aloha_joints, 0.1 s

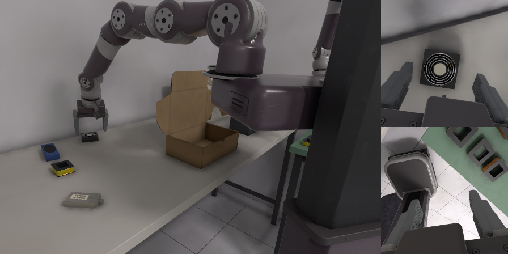R joints 26 43 -4 125 -10 25 -16, 336 -338 181, -16 0 -99, -1 -100 0, 72. L joints 39 90 -14 63 -153 -23 128, 551 538 51, 38 8 -92, 19 -98 -1, 92. Torso joints 813. Base. Camera -445 430 379, 91 -28 -30, -27 -96 7
[0.685, 1.569, -0.241, 1.104, -2.663, -0.396, 2.228, 0.98, 0.449, 0.752, -0.066, 2.175, -0.166, 0.428, -0.283, 0.76, 0.813, 0.000, 0.000, 0.000]

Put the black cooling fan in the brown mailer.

[0.689, 1.663, -0.246, 0.973, -2.710, -0.433, 2.282, 0.98, 0.449, 0.752, -0.066, 2.175, -0.167, 0.428, -0.283, 0.76, 0.813, 0.000, 0.000, 0.000]
